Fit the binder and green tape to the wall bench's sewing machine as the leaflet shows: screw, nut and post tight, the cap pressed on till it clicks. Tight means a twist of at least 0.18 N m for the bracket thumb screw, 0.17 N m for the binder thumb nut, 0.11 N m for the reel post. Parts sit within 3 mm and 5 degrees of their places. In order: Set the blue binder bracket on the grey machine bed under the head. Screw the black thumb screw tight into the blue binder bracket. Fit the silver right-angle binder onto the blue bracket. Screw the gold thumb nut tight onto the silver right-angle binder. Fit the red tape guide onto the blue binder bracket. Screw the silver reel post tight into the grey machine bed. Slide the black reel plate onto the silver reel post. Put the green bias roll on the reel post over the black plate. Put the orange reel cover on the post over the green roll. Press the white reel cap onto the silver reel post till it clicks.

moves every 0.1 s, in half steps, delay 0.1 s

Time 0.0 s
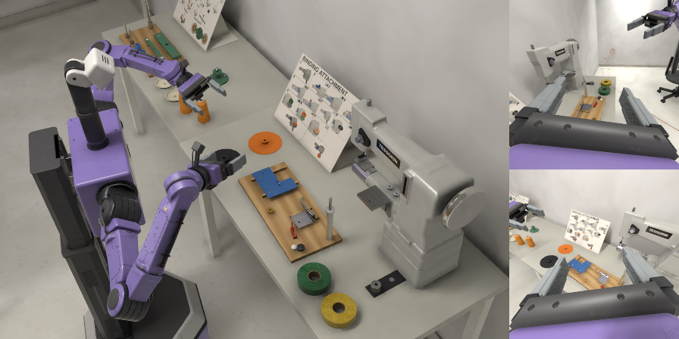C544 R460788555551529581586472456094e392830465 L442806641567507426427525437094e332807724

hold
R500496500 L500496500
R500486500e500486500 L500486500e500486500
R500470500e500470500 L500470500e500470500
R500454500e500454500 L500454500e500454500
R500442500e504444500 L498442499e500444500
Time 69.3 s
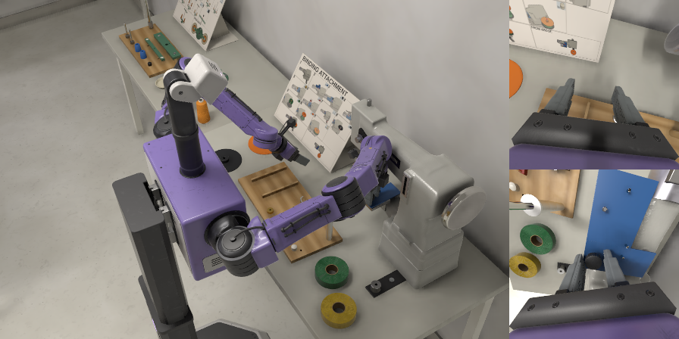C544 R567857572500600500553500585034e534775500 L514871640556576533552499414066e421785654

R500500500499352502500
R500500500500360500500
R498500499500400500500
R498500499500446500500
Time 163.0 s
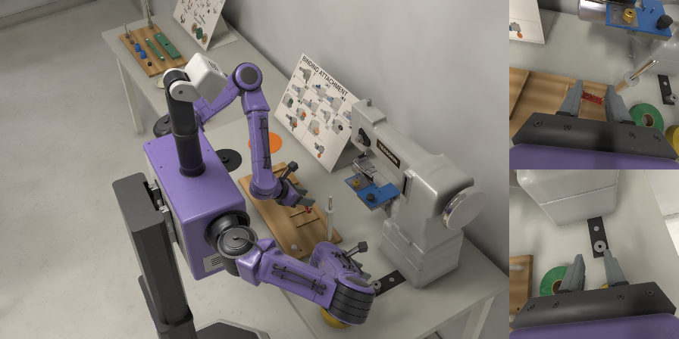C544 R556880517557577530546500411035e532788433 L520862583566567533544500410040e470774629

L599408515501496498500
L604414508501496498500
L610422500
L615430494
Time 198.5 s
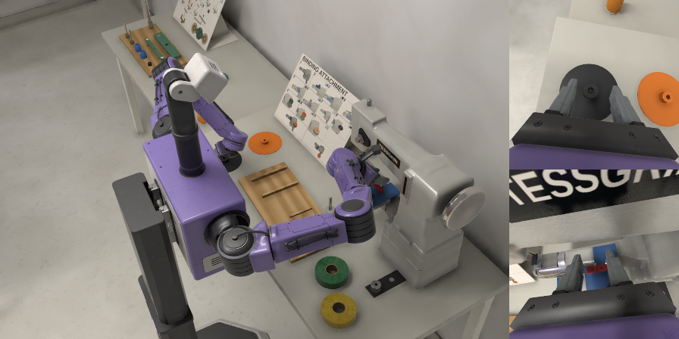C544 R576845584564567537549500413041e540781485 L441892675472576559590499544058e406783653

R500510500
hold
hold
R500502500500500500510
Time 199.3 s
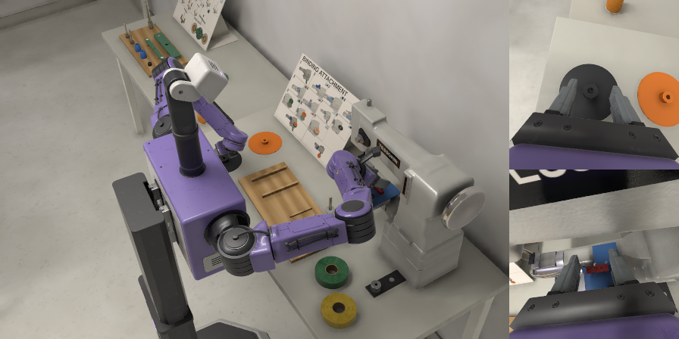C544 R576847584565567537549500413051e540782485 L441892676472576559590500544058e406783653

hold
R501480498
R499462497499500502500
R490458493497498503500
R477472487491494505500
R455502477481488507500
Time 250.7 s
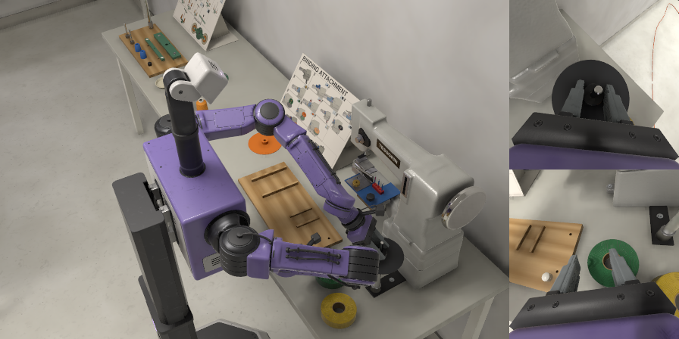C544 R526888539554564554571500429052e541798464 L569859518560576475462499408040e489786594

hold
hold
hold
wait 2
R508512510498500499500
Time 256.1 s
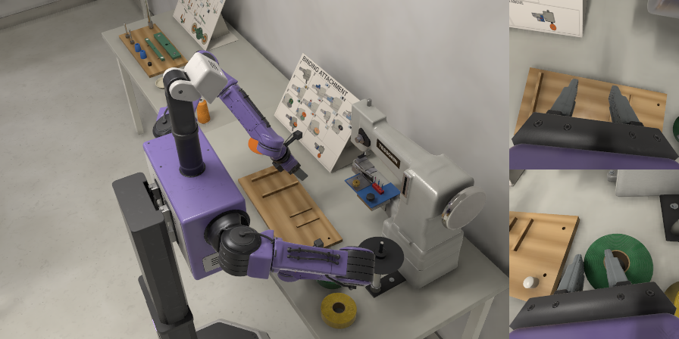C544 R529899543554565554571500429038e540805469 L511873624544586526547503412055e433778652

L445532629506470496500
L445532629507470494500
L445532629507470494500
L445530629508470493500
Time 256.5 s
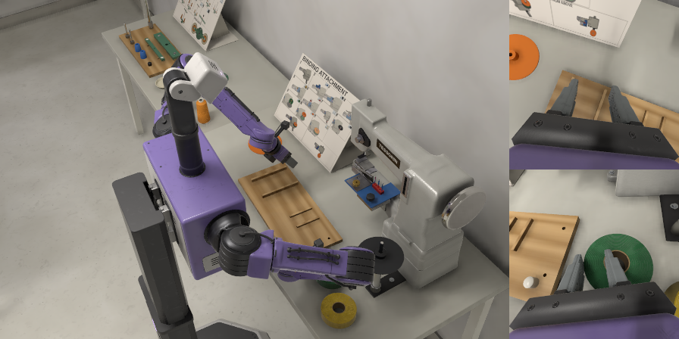C544 R529899543554565554571500429038e540805469 L502879645541584536562504421055e419782654

L448530621508472493500
L462520586507480494500
L478512547
L493502515
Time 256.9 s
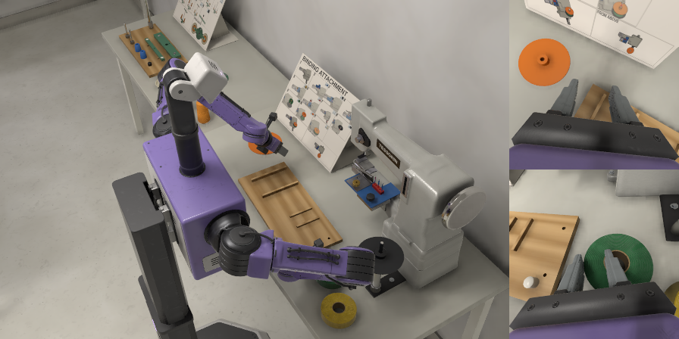C544 R529899543554565554571500429038e540805469 L494883665538581546573504432055e410786654

hold
L501498498500500500500
hold
L492506523501496498500
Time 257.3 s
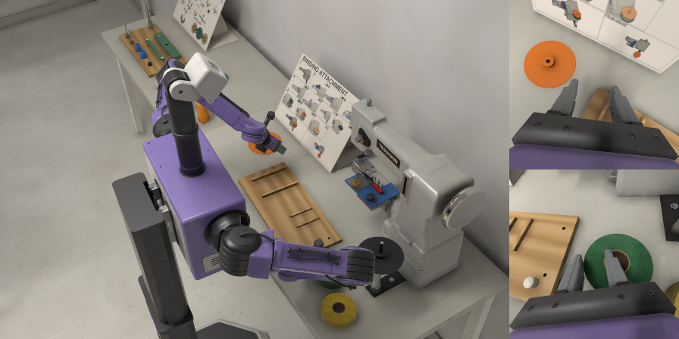C544 R529899543554565554571500429038e540805469 L493884667537580547575504434055e410786654

L475516563503486495500
L458524600505478494500
L449528620507474490500
L447528619507476490500
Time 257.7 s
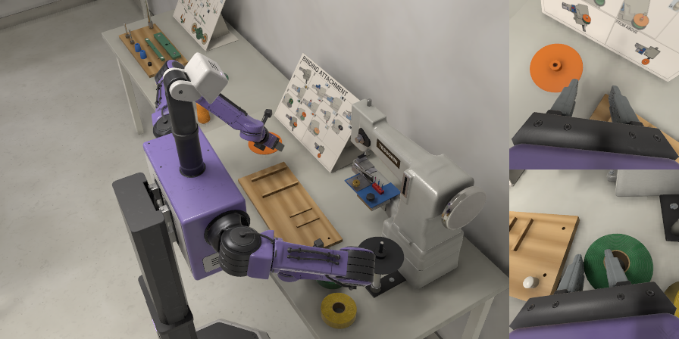C544 R529899542554565554571500429038e540805469 L490886675536579550579503438055e408787654

L452526608507478490500
L462520588506482492500
L471514568505486494500
L481508546504490495500
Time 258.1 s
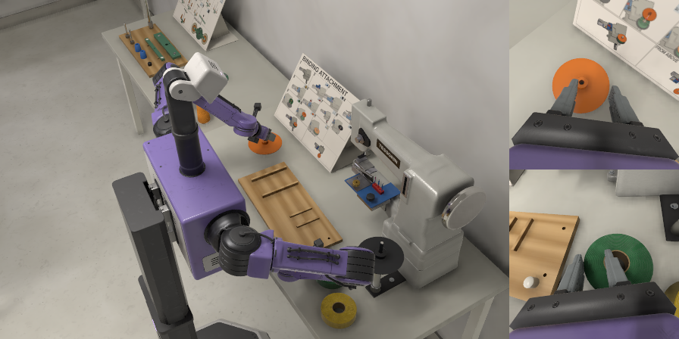C544 R529899543554565554571500429038e540805469 L482890694533575557586501449055e406789653

L490504526
R500486500
R500460500
R502424505500504500500
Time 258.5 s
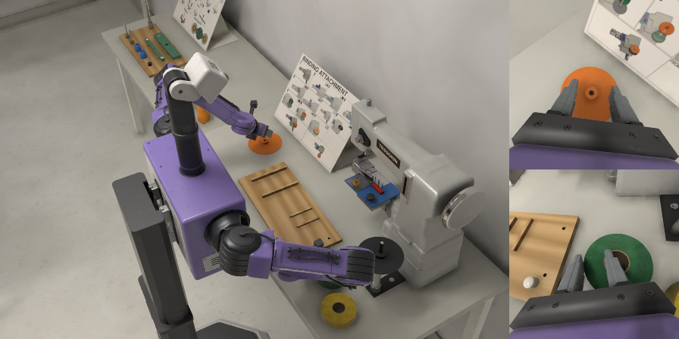C544 R529899543554565554571500429038e540805468 L480892700532573560588500453055e407790653

R504394515500508500500 L498500499
R506374525500514500500
R511364534501518498500
R517360534501520498500
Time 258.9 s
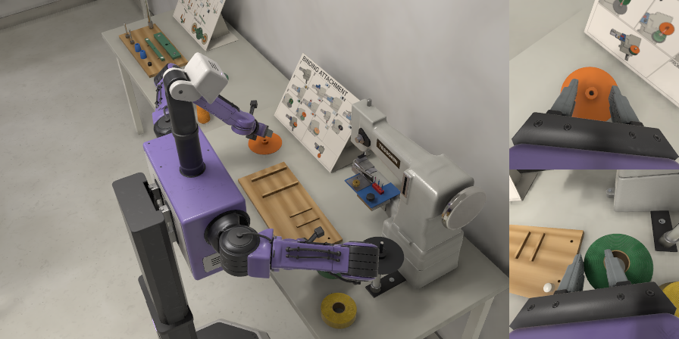C544 R530884544556565552568500427037e541795467 L480892700532573560588500453055e407790653

R525360531501524498500
R536362521500526500500
R549366507500528500500
R567374489500528500500
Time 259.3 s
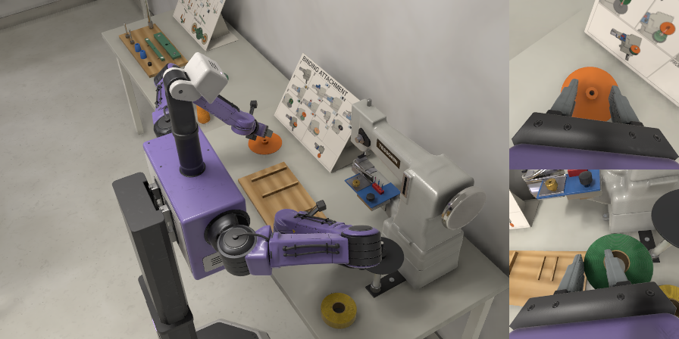C544 R533861549562565544558500419037e542782467 L480892700532573560588500453055e407790653

R581384472498528499500
R593398452499528497500
R599412438501526498500
R601432425501524498500
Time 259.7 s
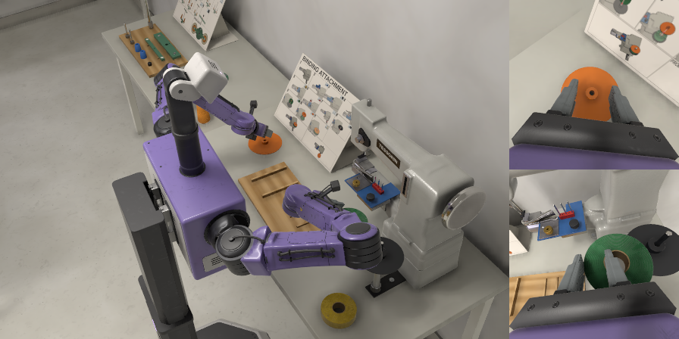C544 R546842546568565533544499410037e539772457 L480892700532573560588500453055e407790653

R599454420500522500500
R585484425500520500500
R565514440500514500500
R540544461
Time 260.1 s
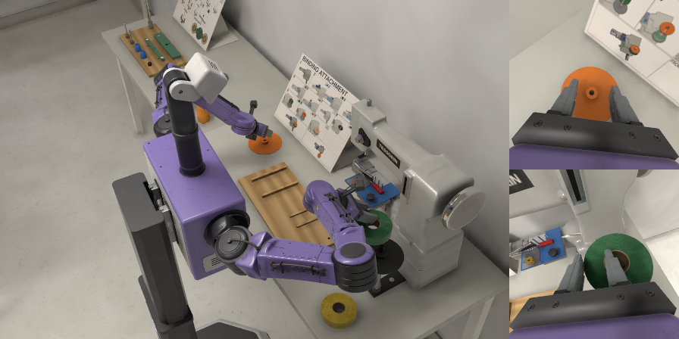C544 R562833533572565525532500405037e534770441 L480892700532573560588500453055e407790653

R520566481498504499500
R508574493
R501570498
R498550499
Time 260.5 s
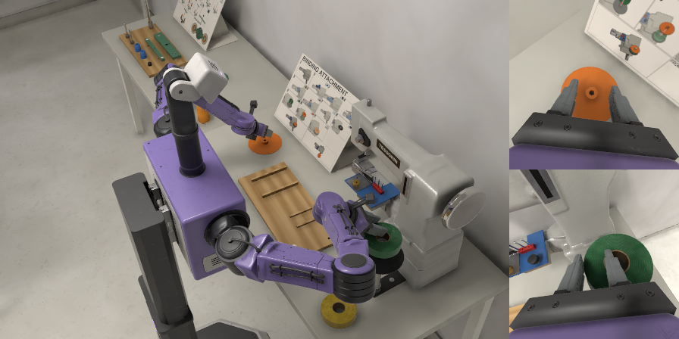C544 R567842529573565522529499404038e534775439 L480892700532573560588500453055e407790653

R498528499
R498510499
hold
hold
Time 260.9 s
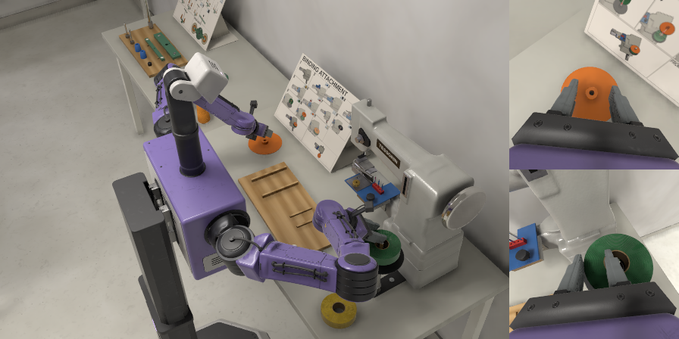C544 R567848528573565522529499404038e535777441 L480892700532573560588500453055e407790653

hold
R500500500
R500502500
R499506502501500498500
R499508502
R500510500
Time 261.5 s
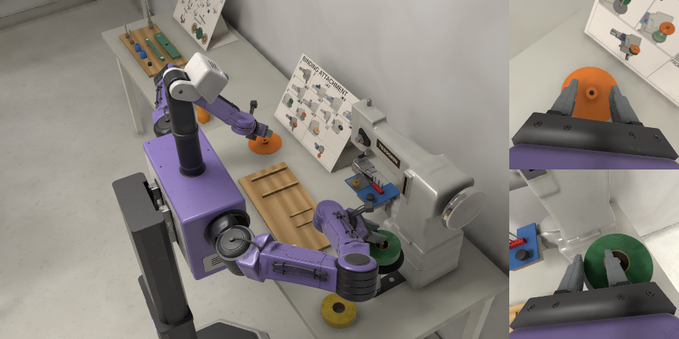C544 R567849529573565522529499404037e535777441 L480892700532573560588500453055e407790653

R500510500
R500510500
R498512499
R500512500
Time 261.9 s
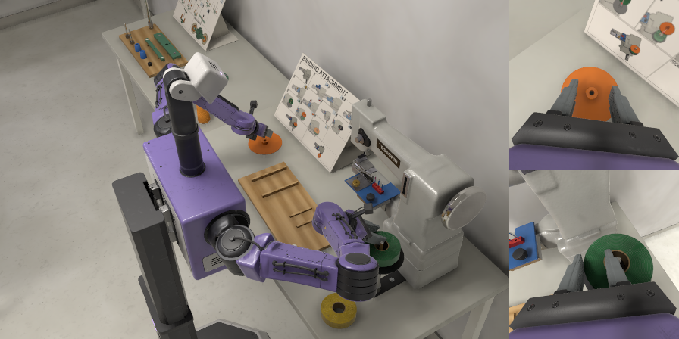C544 R567851529574564522529499404037e536778442 L480892700532573560588500453055e407790653

R500512500
R500512500
R500512500
hold
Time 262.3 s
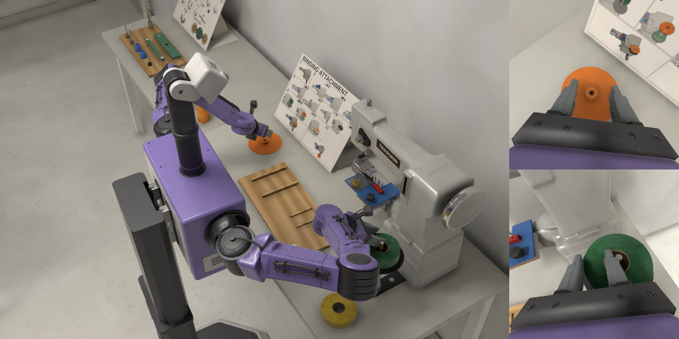C544 R567853529574564522529500404037e536779443 L480892700532573560588500453055e407790653

R500504500
hold
hold
R500504500502500501510
R500504500502500501504
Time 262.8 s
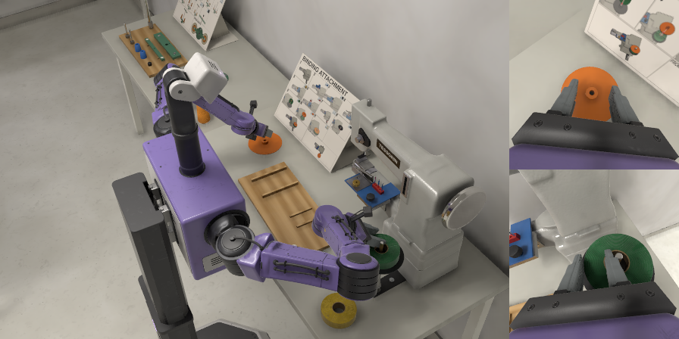C544 R567854529574564522529499404037e536779443 L480892700532573560588500453055e407790653

hold
hold
hold
hold
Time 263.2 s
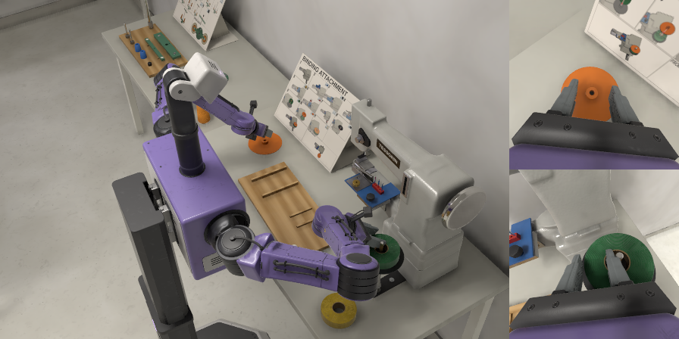C544 R567854529574564522529500404041e536780443 L480892700532573560588500453055e407790653

hold
L505514509500500500493
L510530516
L512548517
L508556510
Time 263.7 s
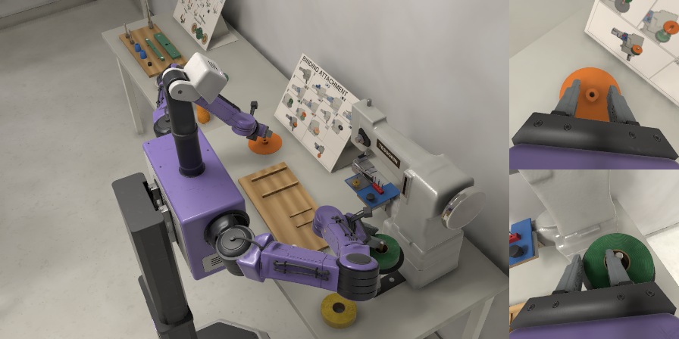C544 R567854529574564522529500404041e536780443 L481894701532573560588500453048e409790654

L505552504
L500542500
L501526498
L501514498
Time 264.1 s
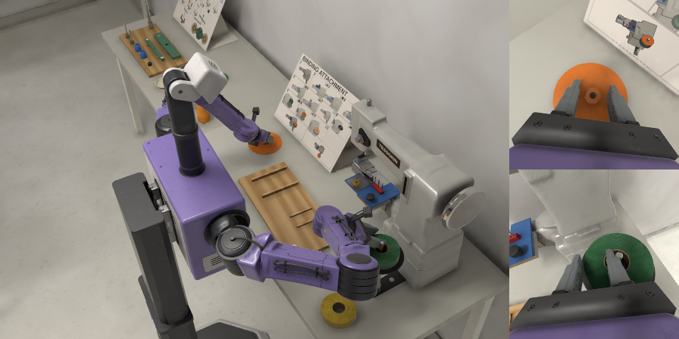C544 R567854529574564522529500404042e536780443 L481903702532573560588500453048e417794654

hold
hold
hold
L500500500500500500460
L500500500500500500460
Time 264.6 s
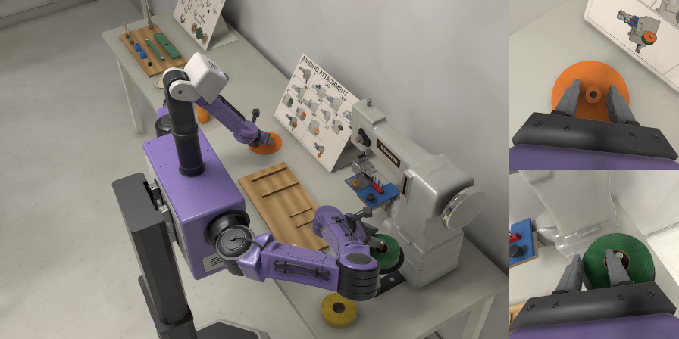C544 R567854529574564522529500404042e536780443 L481904702532573560588500453048e418795654

L500500500500500500463
hold
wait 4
R500474500 L500478500
R501448498 L503456495
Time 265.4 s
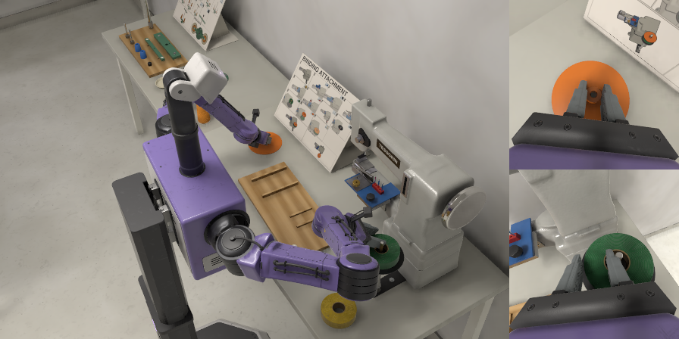C544 R567854529574564522529500404041e536780443 L481904702532573560588500453027e418795654

R506424492502502501500 L512436475500504500500
R509424480501504503500 L524430449500510500500
R527440451502510505500 L537428420500518500500
R546462420501516507500 L549430399500522500500
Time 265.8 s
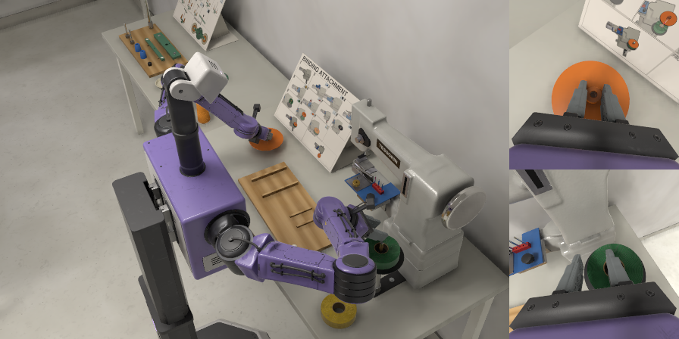C544 R568843527573565521528501404041e534776439 L484894698534573559587500450027e412791654

R559498395502522510500 L556434385500526500500
R564524382504526511500 L559438377500528500500
R561548378502526510500 L560442376500528500500
R555564380499526511500 L560444376500528500500
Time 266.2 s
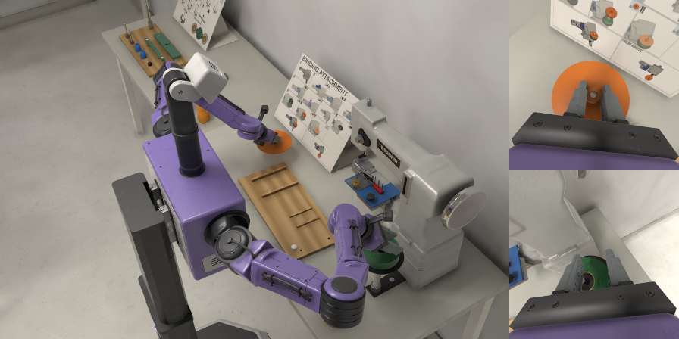C544 R578842510572568514515503401041e526778426 L493883679542573553578500438027e407787653

R548580386499526511500 L558446375500528500500
R544588390498526510500 L558446375500528500500
R538598394498524510500 L559448373500530500500
R536598398496524509500 L561448374500530500500
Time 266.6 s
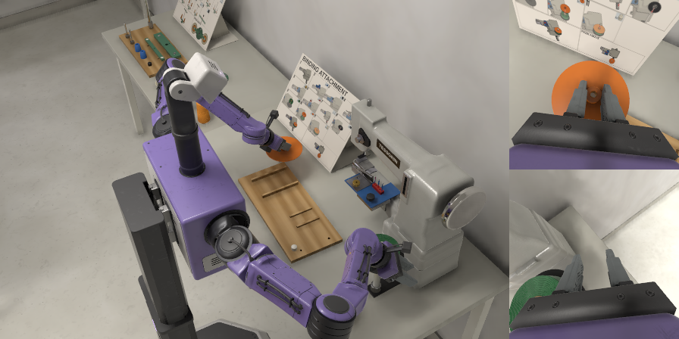C544 R586855491569573503501503400041e520783418 L502874658550573546568500426027e409785654

R529594408496522509500 L559450373500530500500
R525582421497520507500 L559450373500528500500
R520566439497514505500 L559452373498530499500
R515550454498510504500 L560454371498530499500
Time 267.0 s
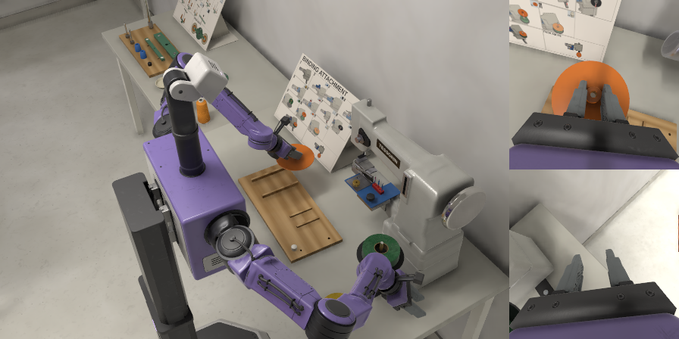C544 R591871476565576493488501401041e519786417 L512865636557573537554501416027e419780654

R508530473 L560454371498530499500
R501514487499504502500 L558454370500530500500
L560456371500530500500
L560456371500530500500
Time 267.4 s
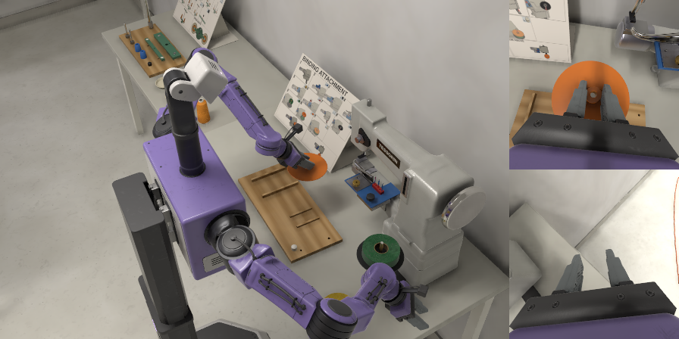C544 R592876472563577490484500401041e520787418 L522858615563573527539500408027e434774651

L562458370500530500500
L560458369498532499500
L562460370498532499500
L562462370498532499500
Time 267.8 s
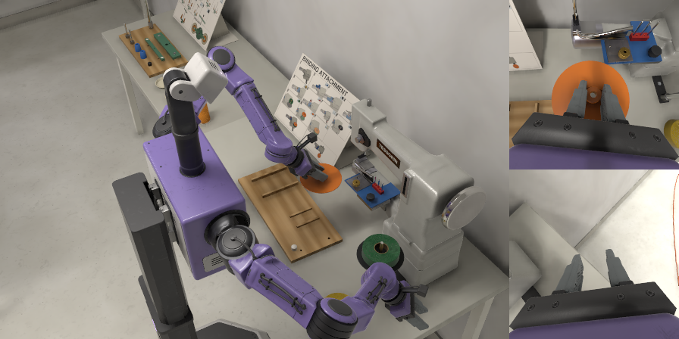C544 R592876472563577490484500401041e520787418 L532851593566573516523501403027e450769644

L564464371500530500500
L565464369500530500500
L565466369500530500500
L565468369498532499500
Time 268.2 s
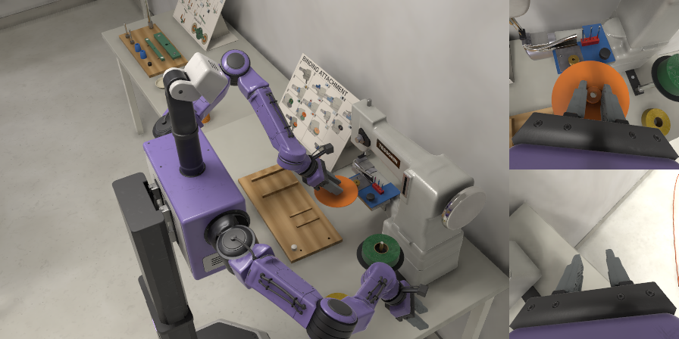C544 R592876472563577490484500401041e520787418 L543845572568574504505501400027e463767634

R500500500 L567470370498532499500
L568472373498532499500
L568474373498532499500
L568478373498532499500
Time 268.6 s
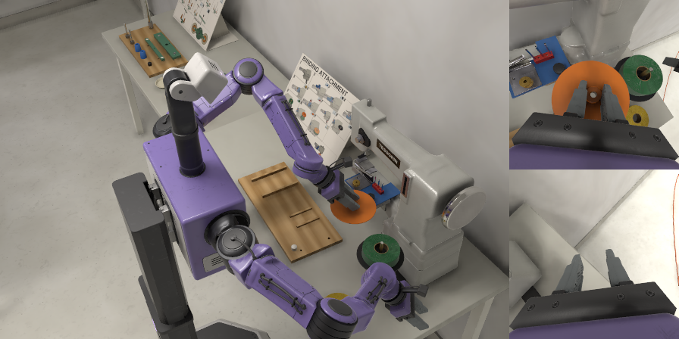C544 R592876472563577490484500401041e520787418 L554840550567574492487500401027e474767621

L568482373499530497500
L567486379499530497500
L558496393501526498500
L548506414498522499500
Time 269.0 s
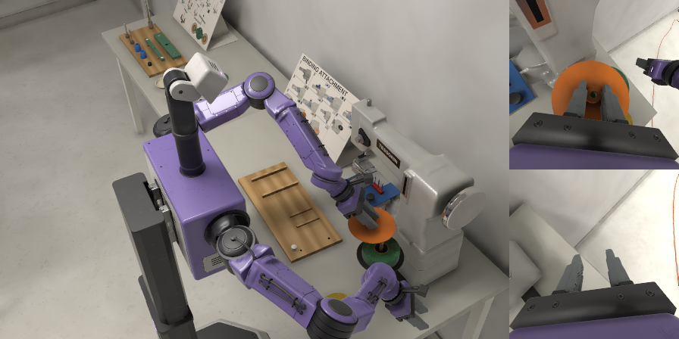C544 R592876472563577490484500401041e520787418 L565838528564574480470500405027e483770607

L532522444498514499500
L520530472
L509526491
L504516502501502498500
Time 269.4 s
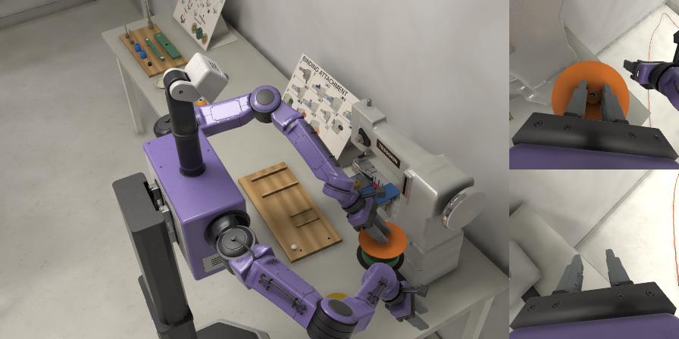C544 R592876472563577490484500401041e520787418 L570841518562574474462499407027e487776597

hold
hold
L499500502
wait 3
L499498502
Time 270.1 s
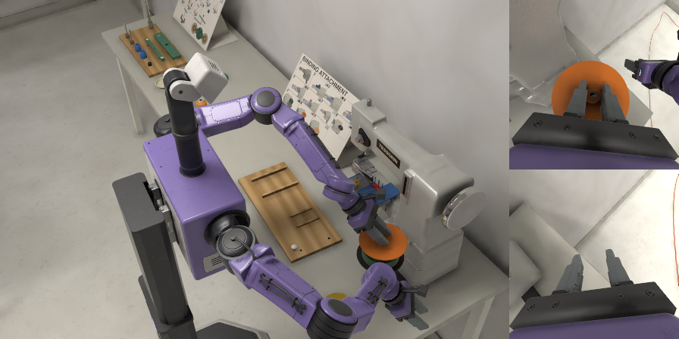C544 R592876472563577490484500401041e520787418 L570843519563573474462500408027e487777597

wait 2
L497500501
L496500500
L494502499
L496506500
L497510501
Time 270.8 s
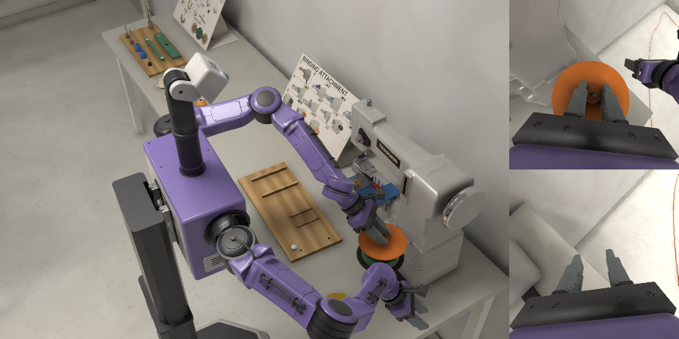C544 R592876472563577490484500401041e520787418 L569843519563573474462500408027e487777597

L498512499
L498512499
L498518499
L500522500
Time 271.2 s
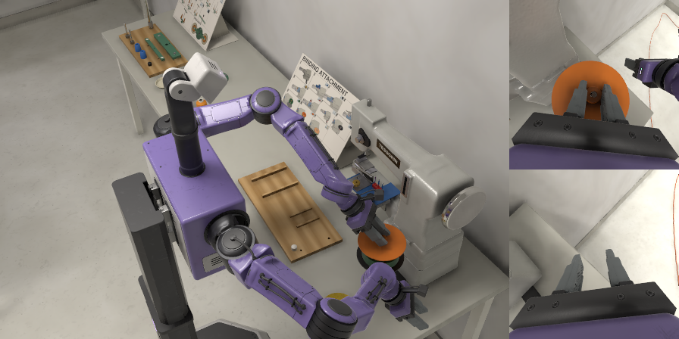C544 R592876472563577490484500401041e520787418 L569843519563573474462500408027e487777597

L500500500
L500500500501500503500
hold
hold
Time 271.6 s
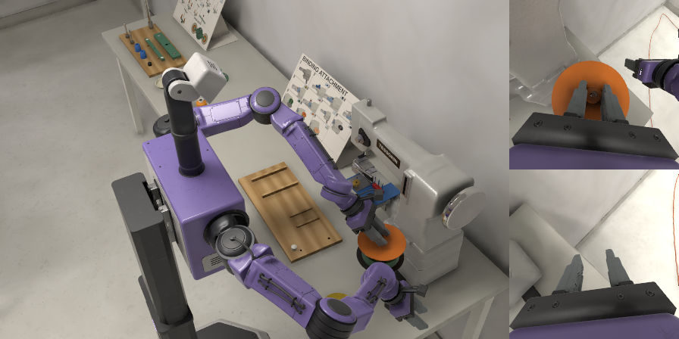C544 R592876472563577490484500401041e520787418 L569843519563573474462500408027e487777598

hold
hold
L500502500
L500506500
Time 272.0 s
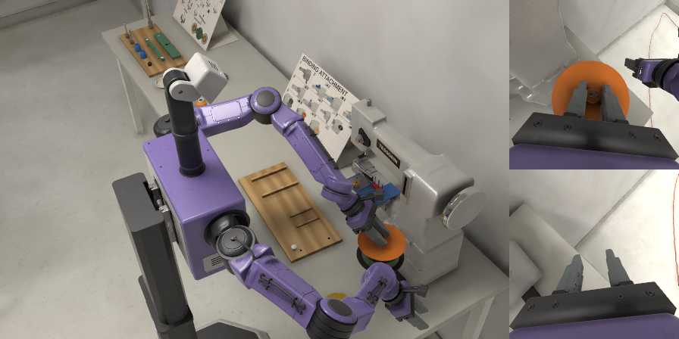C544 R592876472563577490484500401041e520787418 L569843519563573474462500408027e487777598

L500510500
L500514500
L500518500
L502500501500500500500
hold
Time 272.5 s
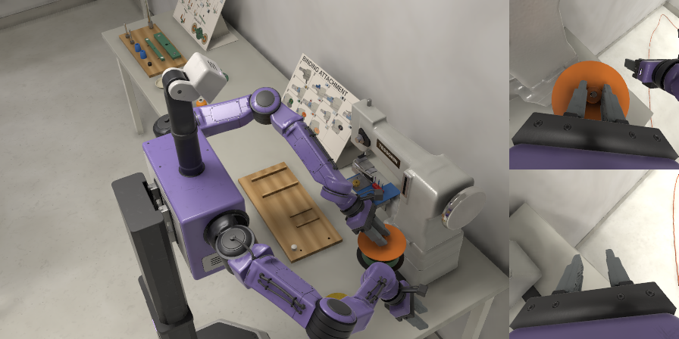C544 R592875472563577490484500401041e520787418 L569843519564572473462500408027e487778598

hold
hold
hold
hold
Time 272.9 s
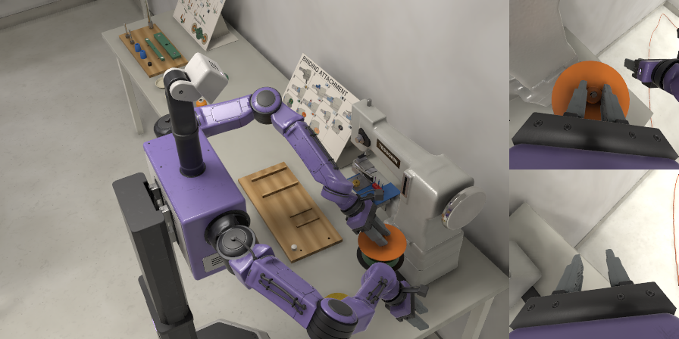C544 R592876472563577490484500401041e520787418 L569843519564572473462500408027e487777598

L500502500
L500506500
hold
L500508500
hold
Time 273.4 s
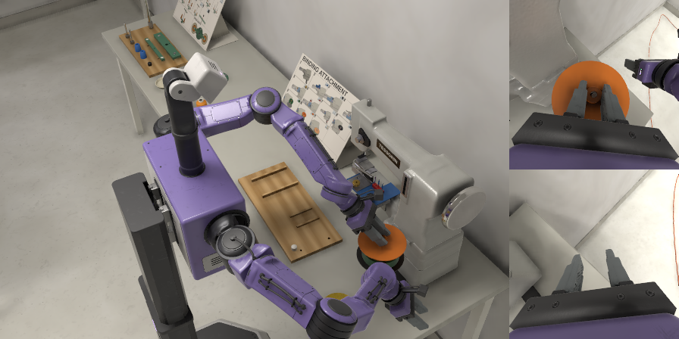C544 R592876472563577490484500401041e520787418 L569843519564572473462500408027e487778598

L500506500
hold
L502508501
hold
L499506497
hold
L497508501
L499508502
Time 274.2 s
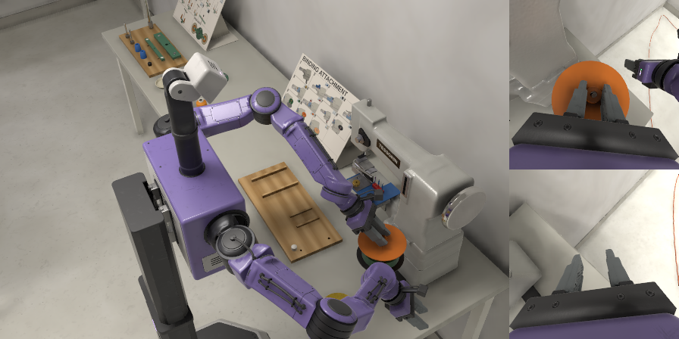C544 R592876472563577490484500401041e520787418 L569843519564572474462500408027e487778598

hold
L499506502
L501506503
hold
L503508503
